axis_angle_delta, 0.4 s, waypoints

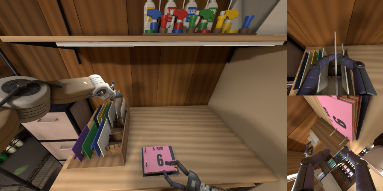R 315 -129 932, 62 75 -22, -65 33 -69, 25, tips 0 -21 146, 0 21 147. L 705 171 1117, 78 1 -63, 1 -100 0, 0, tips 0 9 145, 0 -5 145. Base. Head -2 32. Camera 107 -6 1502, 85 -3 -53, -3 -100 0

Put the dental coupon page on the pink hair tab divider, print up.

right position: 1.4 1.2 5.8; rotation: 0.89 0.37 0.25 37.4; gripper: 2.5; thumb: 0.0 0.0 0.0; index: 0.0 0.0 0.0
left position: -1.4 -0.4 9.9; rotation: -0.11 -0.98 -0.15 25.9; thumb: 0.0 -2.6 -1.6; index: 0.0 3.6 -2.8
base: 0.0 0.0 0.0
head: 0.1 0.1
